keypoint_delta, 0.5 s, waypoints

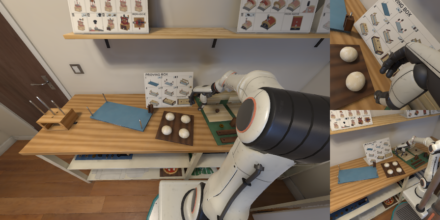R 221 522 588, -3 100 2, -54 -3 84, 48, tips 21 32 176, 33 101 178, 8 102 178, -14 57 94, -30 56 84. Base. Head 0 44. Camera 1563, 0 69 72, 100 0 0

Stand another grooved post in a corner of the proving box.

R685505469479499485533501514t500501500i500501500m500500500r500500499l500500500 B500500500
